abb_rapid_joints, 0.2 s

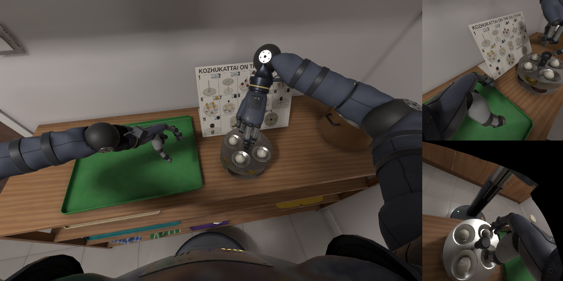R joints 74 36 -74 88 113 -105 -101, 451 -156 198, 0 0 -100, -92 38 0, 45, tips 15 17 124, 23 77 126, 6 77 125, -10 40 66, -21 39 60. L joints 69 62 -92 125 53 -34 68, 442 104 152, -15 -48 -86, -95 31 0, 76, tips 15 -1 124, 24 -92 125, 6 -92 125, -10 -40 66, -21 -39 60. Torso joints 800. Base. Head -3 55. Camera 122 -4 640, 57 -3 -82, -6 -100 0
T_ROB_R: MoveAbsJ [74.0,36.3,-74.4,88.3,113.3,-105.1,-101.2], vmax, fine, tool0;
T_ROB_R: g_MoveTo 45.3;
T_ROB_R: Set_thumb [14.7,16.7,124.3];
T_ROB_R: Set_index [23.5,77.0,125.7];
T_ROB_R: Set_middle [6.0,77.0,125.1];
T_ROB_R: Set_ring [-9.7,40.0,66.0];
T_ROB_R: Set_little [-21.4,39.0,59.7];
T_ROB_L: MoveAbsJ [69.3,62.2,-92.3,125.0,52.9,-34.5,67.6], vmax, fine, tool0;
T_ROB_L: g_MoveTo 76.1;
T_ROB_L: Set_thumb [15.0,-0.9,124.5];
T_ROB_L: Set_index [24.1,-92.0,125.2];
T_ROB_L: Set_middle [6.4,-92.0,125.4];
T_ROB_L: Set_ring [-9.9,-40.5,65.8];
T_ROB_L: Set_little [-21.1,-39.2,59.8];
Set_torso [799.8];
Set_base [0.0,0.0,0.0];
Set_head [-3.4,55.0];

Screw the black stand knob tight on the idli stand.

T_ROB_R: MoveAbsJ [73.4,36.2,-74.6,88.0,112.7,-104.8,-101.7], vmax, fine, tool0;
T_ROB_R: g_MoveTo 41.6;
T_ROB_R: Set_thumb [14.7,20.7,124.3];
T_ROB_R: Set_index [23.5,75.0,125.7];
T_ROB_R: Set_middle [6.0,76.0,125.1];
T_ROB_R: Set_ring [-10.5,40.0,65.3];
T_ROB_R: Set_little [-21.2,39.0,59.8];
T_ROB_L: g_MoveTo 76.2;
T_ROB_L: Set_middle [6.4,-92.2,125.4];
T_ROB_L: Set_ring [-9.9,-40.4,65.8];
T_ROB_L: Set_little [-20.8,-39.3,59.8];
Set_base [0.0,0.1,0.0];
